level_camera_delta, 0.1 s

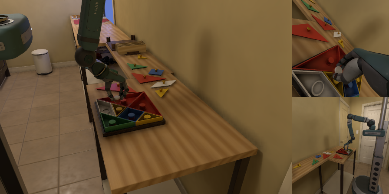R -129 454 829, 0 100 0, 85 -1 52, 22, tips 15 27 124, 21 64 126, 4 64 125. Base. Camera 532, 0 48 88, 100 1 0

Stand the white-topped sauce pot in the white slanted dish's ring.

R460504490500496501485t501507498i499496499m500497499 B500500500
